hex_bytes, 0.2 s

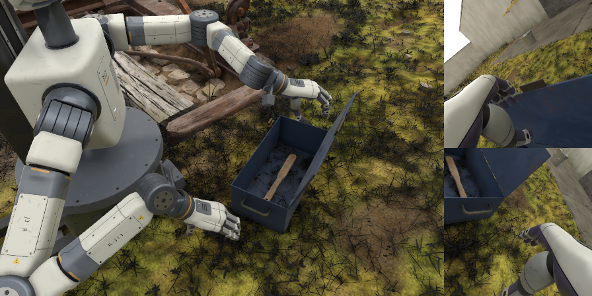R -59 735 440, 0 100 0, 99 0 12, 96, tips 15 -12 123, 21 106 124, 4 106 125, -13 107 122, -28 104 102. L 239 609 732, 38 92 0, -92 38 3, 50, tips 15 -14 125, 21 -79 125, 4 -80 125, -12 -80 122, -27 -82 109. Base. Camera 972, -3 71 71, 100 4 0

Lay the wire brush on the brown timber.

8008008008008008000008008008008008008008008008008008008008008008007CE9908696C685F93E7AC800800800800800800800800800800800800800800800800800800
